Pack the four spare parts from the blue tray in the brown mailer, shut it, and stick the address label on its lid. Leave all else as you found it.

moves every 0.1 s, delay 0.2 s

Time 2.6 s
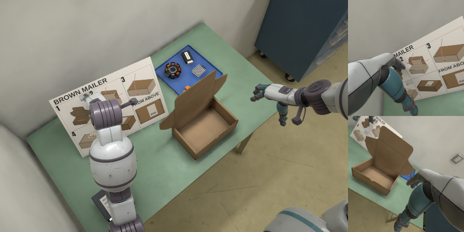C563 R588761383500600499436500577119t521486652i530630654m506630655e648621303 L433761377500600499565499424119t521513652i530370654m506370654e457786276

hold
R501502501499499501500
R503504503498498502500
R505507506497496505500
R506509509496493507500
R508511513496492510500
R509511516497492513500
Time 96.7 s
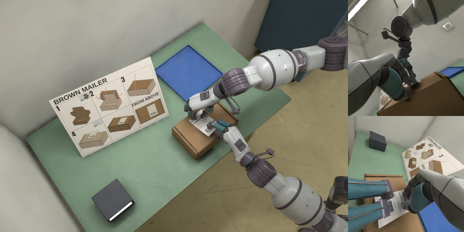C563 R524791391500600500400500500013t521541653i530574655m506575654e655748438 L540787375444558560539582458023t521467653i530423654m506423654e667803265

L498501502497500497500
Ri500501500 L497500503494501494500e500500518
Rt503502500 L496500504490501491500e494497520
L495499504487500488500e487494518
R500509500 L496499503486500487500e480492513
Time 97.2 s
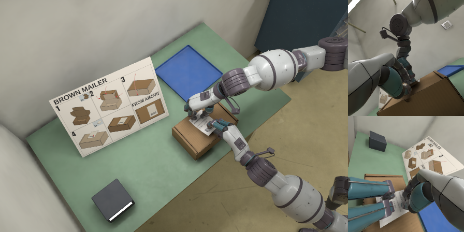C563 R524791391500600500400500500012t521542653i530574655m506575654e655748438 L539787376448564556544577453018t522461653i530423654m506423654e667803272

L496499502486500487500e473490505
L498500501486500487500e468487498
Rt504501499 L499500500488500488500e468486494
L500500497490500491500e474488492
L502501495493500494500e482492489
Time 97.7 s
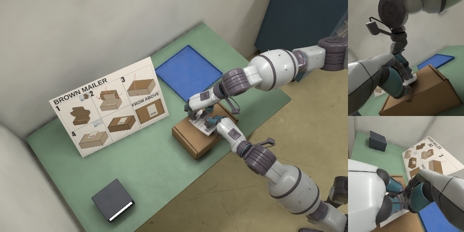C563 R524791391500600500400500500012t521542653i530575655m506575654e655748438 L539787376465586538558551437018t521461653i530423654m506423654e653797274

Rt501501500 L504499495497500496500e488495487
Rt498500500i501500500 L505500493499500498500e493498484
Rt498503499i500498499m500499500 L506499493e495499482
Rt498506498i500496498m500498499 L506499491e496498481
Ri500496499 L506499492e497497481
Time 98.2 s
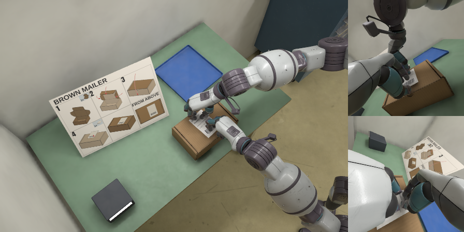C563 R524791391499600499400499501010t524543652i530574654m506574654e655748438 L542787373472591530562541433018t521461653i530423654m506423654e647795266

Rt499507499i500497500m500498500 L505499493e497498485
Rt499507499i500497500
Rt499505499m500499500 L500502500499500499500
Rt499502499i500501500
Rt499499501m500501501
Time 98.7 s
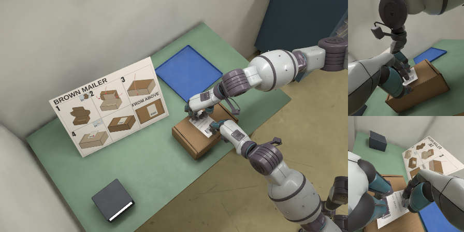C563 R525791391500600500400500500001t523548652i530568653m506571653e655748438 L545787369472591530562541433018t521461653i530423654m506423654e646794260

R501507500t499497501i500504501m500502501 L497500498t500504500i500495500m500496500
R503505498t499496501 L495498494501500500500t500507500i500492500m500492500
R506505495t499495501i500503501 L491495488501500501500t500510500i500490500m500490500
R509505490t499495501m500502501 L488490480501500501500t500511500i500489500m500489500
R512505488t500496501i500502501 L484486474502500501500t500511500i500489500m500489500
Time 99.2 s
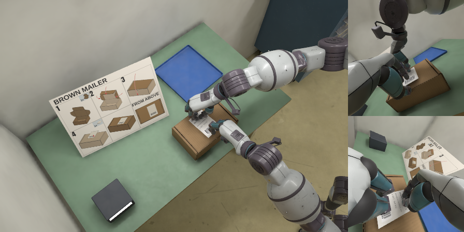C563 R525791390499600500400499501003t522548652i530571653m506572653e656748439 L543786368472591530563541433029t521466653i530417654m506417654e645794259

R513505486 L483485472502500501500t500511500i500489500m500489500
R513505486t501496501 L482486471502500502500t500511500i500489500m500489500
R513505486i500501500 L482486471502500502500t500509500i500492500m500492500
R513506487 L483487471502500501500
R513506486e503502501 L482485472502500501500
